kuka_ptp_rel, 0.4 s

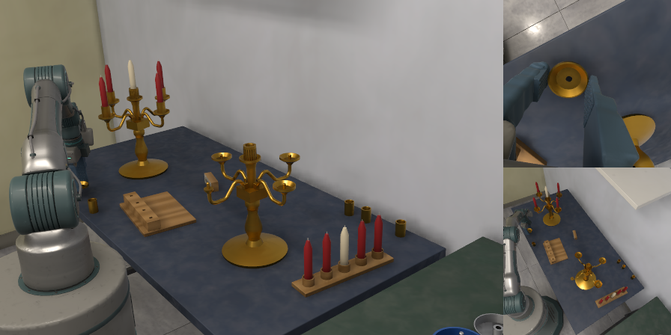R joints -63 62 62 -4 46 111, 384 668 43, 13 12 -98, 70 70 18, 54. Torso joints 125. Base. Camera -338 -1149 841, 58 72 -39, 77 -64 -5

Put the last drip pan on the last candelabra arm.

PTP_REL {A1 0.03, A2 -1.92, A3 1.95, A4 0.00, A5 -0.06, A6 -0.02}
GRIP(44.2)
